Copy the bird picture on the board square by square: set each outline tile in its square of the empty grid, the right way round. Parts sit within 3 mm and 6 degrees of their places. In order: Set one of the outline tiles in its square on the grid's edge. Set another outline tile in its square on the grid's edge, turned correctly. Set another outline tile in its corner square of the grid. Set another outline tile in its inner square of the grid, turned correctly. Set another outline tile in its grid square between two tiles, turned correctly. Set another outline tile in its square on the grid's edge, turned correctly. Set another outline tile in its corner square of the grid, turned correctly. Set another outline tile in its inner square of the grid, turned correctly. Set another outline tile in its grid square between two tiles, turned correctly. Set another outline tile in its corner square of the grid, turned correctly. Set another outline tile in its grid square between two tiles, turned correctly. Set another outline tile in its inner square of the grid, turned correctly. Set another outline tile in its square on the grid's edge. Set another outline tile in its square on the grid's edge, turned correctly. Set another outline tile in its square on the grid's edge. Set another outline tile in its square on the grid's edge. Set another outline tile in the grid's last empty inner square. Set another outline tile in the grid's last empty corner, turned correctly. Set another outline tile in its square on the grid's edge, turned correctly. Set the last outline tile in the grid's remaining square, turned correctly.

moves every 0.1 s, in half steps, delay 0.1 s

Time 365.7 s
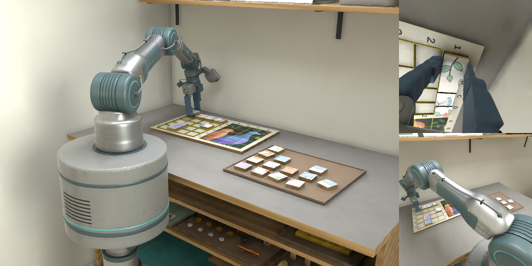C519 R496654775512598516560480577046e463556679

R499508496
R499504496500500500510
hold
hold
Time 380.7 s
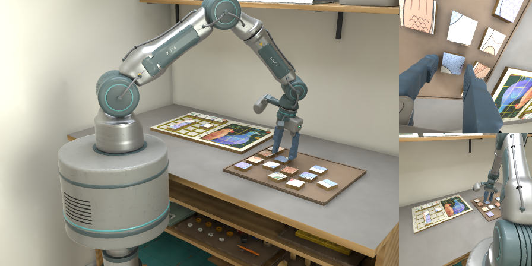C519 R570653636483598513425478563055e515524608

R497516500
R500510497
R502504496500500500487
hold
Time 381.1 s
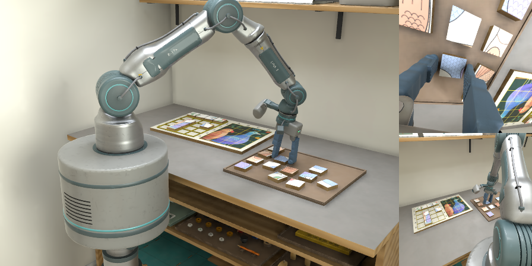C519 R570657636484598513425479563055e517526609

hold
R497498500
R497498500500500500493
hold
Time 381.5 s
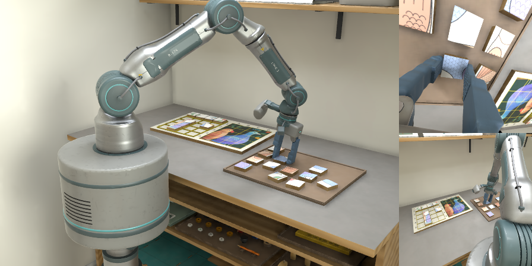C519 R570658636483598513425479563046e517527609

R497496500
R497486500
R494472502
R486460512502494499500
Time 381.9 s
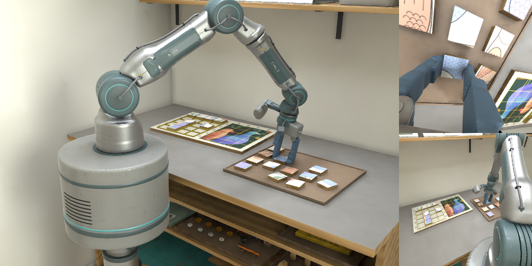C519 R570657636483598513425479563046e517526609

R475456527502486499500
R456462548500476500500
R438470568498468501500
R425478585498460501500
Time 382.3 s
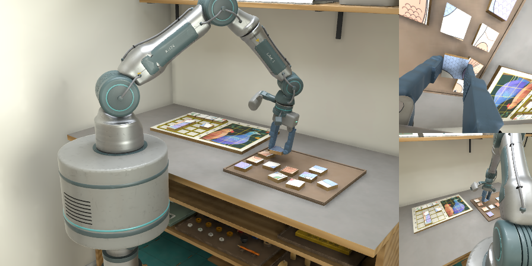C519 R565649642483598512419479555046e511520611

R418486592500456500500
R416492593501454502500
R416496593501454502500
R416498593501454502500
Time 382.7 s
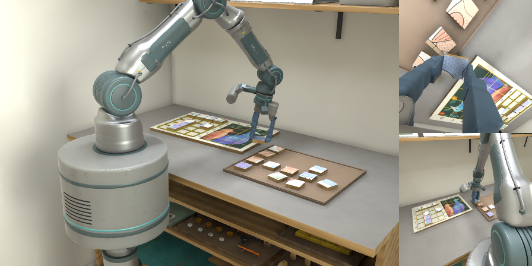C519 R549646661480598505406479527046e503517623

R418498592501454502500
R421496593501454502500
R421498593501454502500
R421498593502454499500
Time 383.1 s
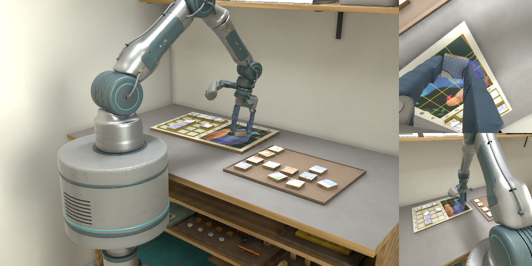C519 R532646681479598497403479493046e494517637

R422498594502454499500
R422498594501454502500
R424504593501456502500
R426508593501456502500
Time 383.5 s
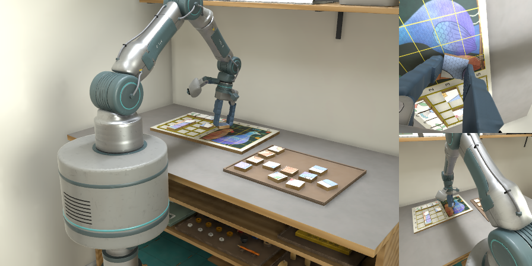C519 R515647701481598490411479460046e484521650

R427510591501454502500
R432510587501458502500
R441512576502464499500
R458508554502472499500
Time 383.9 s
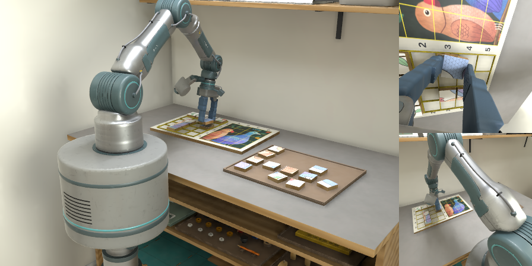C519 R499649721484597484429478433046e475529662

R473504534501482502500
R489500515501492502500
hold
R500498497
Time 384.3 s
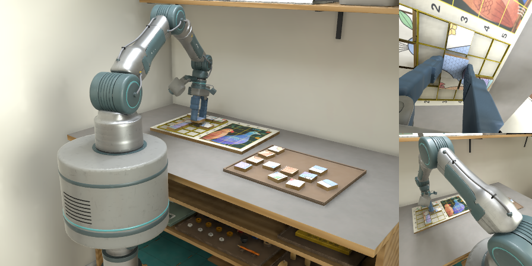C519 R493651730487597482440478423046e471535668

hold
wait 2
R502496496
R504496495
hold
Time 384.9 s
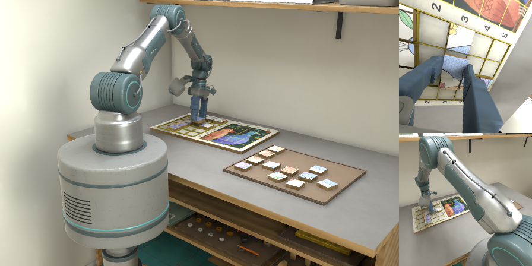C519 R493651730487598482440478423046e471535668

R500498497
hold
hold
R498508497502500499500
R495518496
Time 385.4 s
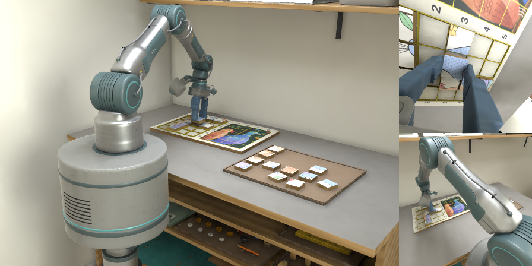C519 R493651729487598482440478423046e471535668

R495520496
R498516497
R500510497
R500506497502500499510
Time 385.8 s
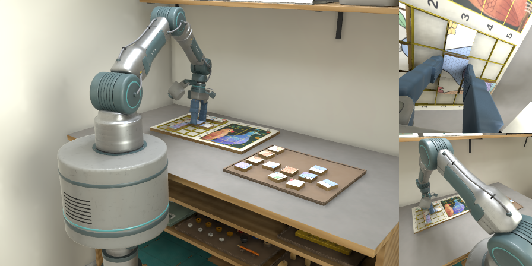C519 R492655729487598483440479423046e471536668

hold
R500502497
hold
R500496497
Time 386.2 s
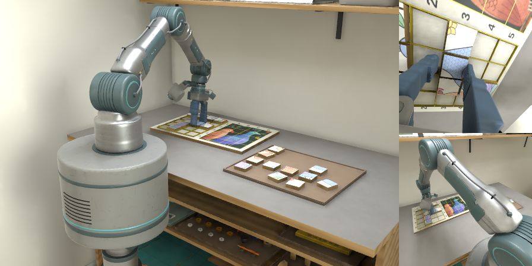C519 R492656729488598484440480423056e471537669

R500484497
R501472494
R507462483
R519458465
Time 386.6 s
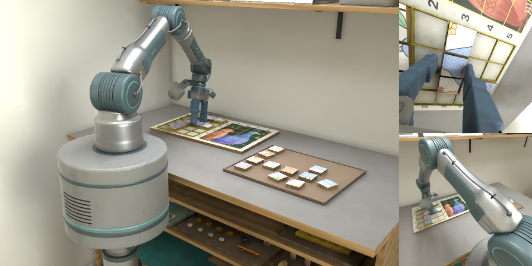C519 R493654729488598483440479423056e471535668

R535460439
R548468412498502501500
R559478392
R566486385500502500500
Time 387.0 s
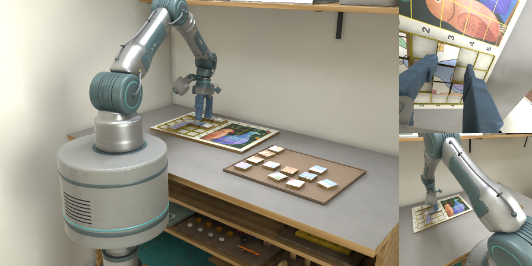C519 R499646717487598483439479423056e474525660

R565492381
R565496381
R565498381497502500500
R567498380
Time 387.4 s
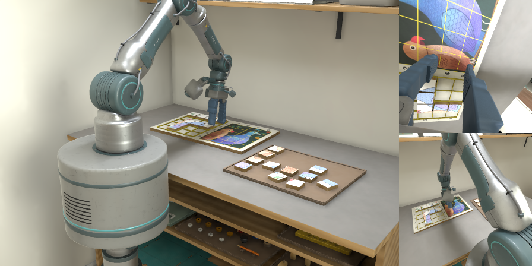C519 R514645692487598484439480424056e481516647

R565496381
R565498381497502500500
R566498382
R566500382500502500500
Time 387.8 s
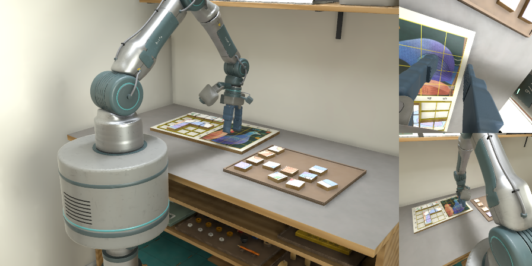C519 R528645667487598484438479425056e489511634

R566502382499502498500
R565506381
R565514381497502500500
R565520383
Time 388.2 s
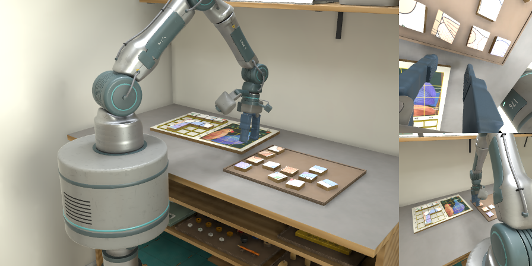C519 R542646642486598485437479425056e498510621

R560522391
R554522403
R540516428499502498500
R525510453
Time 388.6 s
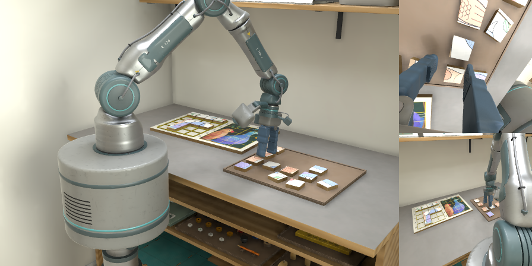C519 R556650619485598485436479426056e507514609

R512504479
hold
R498498501
R497498500499500498500
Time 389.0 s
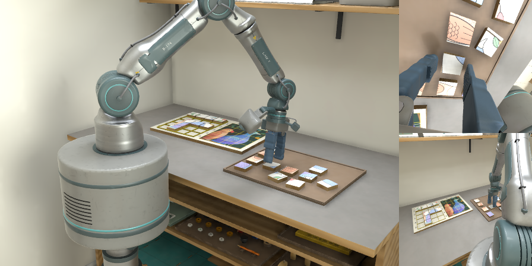C519 R559652613485598485436479427056e510516606

hold
R497500500
R496508501
R491518501
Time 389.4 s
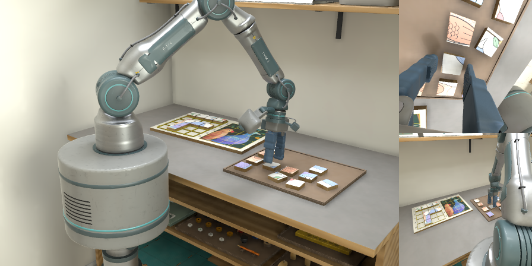C519 R559652613486598484435479427056e510516606

R493520500
R497516500
R498510501
R500506503502500499486
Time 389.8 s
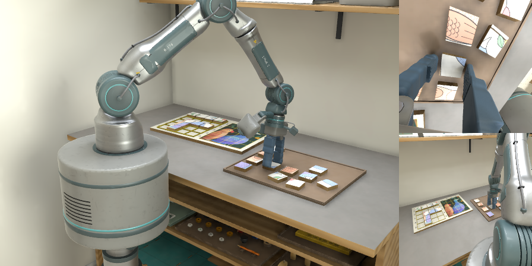C519 R559657613486598484435479427056e512519607

hold
hold
hold
hold
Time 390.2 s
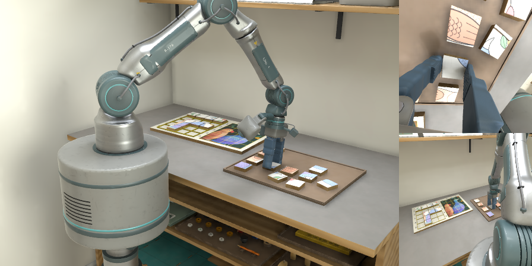C519 R559658613486598485435479427047e512519607

hold
R498496501499500498493
R497486500499500498504
R496472501
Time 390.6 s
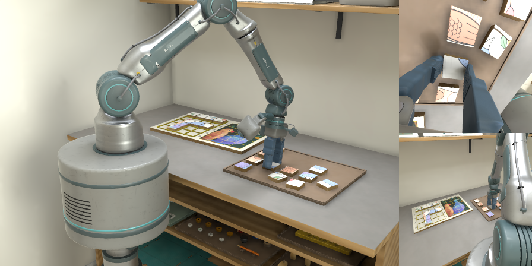C519 R559658614487598484435479427046e512519607

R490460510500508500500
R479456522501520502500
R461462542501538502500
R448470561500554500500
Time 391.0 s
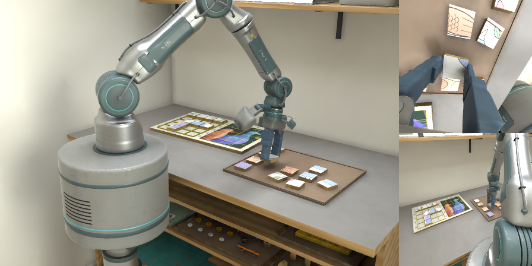C519 R556650617485598486428479434046e508515607

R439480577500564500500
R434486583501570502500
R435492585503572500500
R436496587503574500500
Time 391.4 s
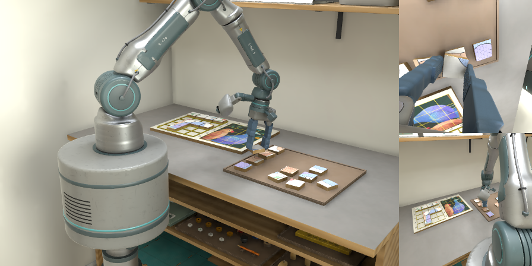C519 R543646633480598493405479476046e501510612

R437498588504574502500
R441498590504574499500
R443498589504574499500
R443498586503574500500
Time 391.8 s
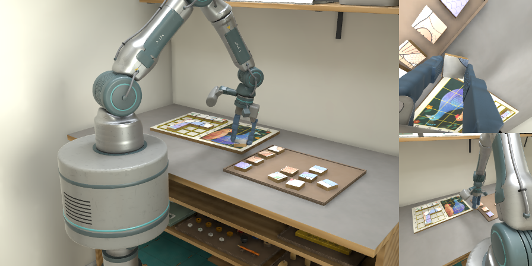C519 R531646652481598505406480529046e495507619

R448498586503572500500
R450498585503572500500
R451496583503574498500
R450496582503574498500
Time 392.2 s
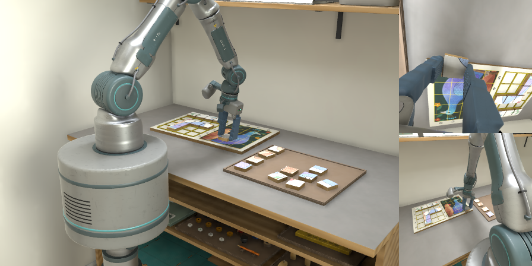C519 R520647670486598515435480573046e488505625

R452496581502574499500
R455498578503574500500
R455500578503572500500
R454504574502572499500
